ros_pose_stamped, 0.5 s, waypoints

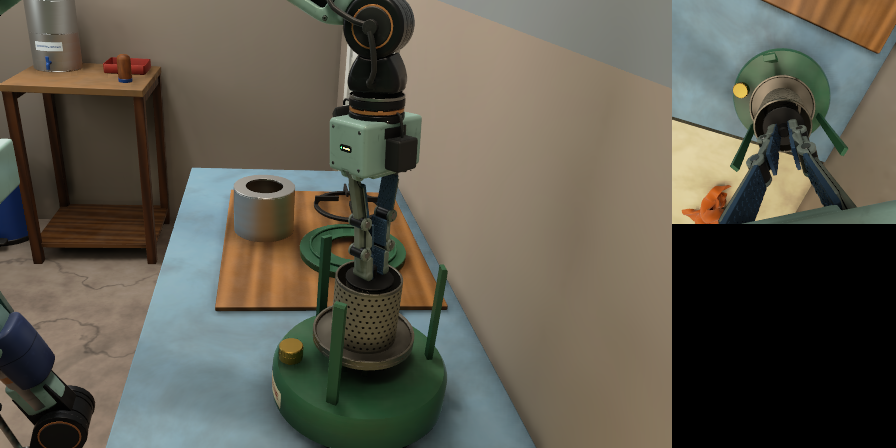R 636 -159 210, 5 -7 -100, 81 58 0, 15. Base. Camera 497 -784 568, 13 89 -44, 99 -11 7
pose: {position: {x: 0.6364, y: -0.1594, z: 0.2099}, orientation: {x: 0.456, y: 0.889, z: -0.021, w: 0.040}}
gripper: {position: 0.0145}
base: {forward: 0.0000, left: 0.0000, turn_left: 0.000}

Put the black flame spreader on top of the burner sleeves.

pose: {position: {x: 0.6366, y: -0.1596, z: 0.2085}, orientation: {x: 0.456, y: 0.889, z: -0.021, w: 0.040}}
gripper: {position: 0.0277}
base: {forward: -0.0002, left: -0.0002, turn_left: 0.000}
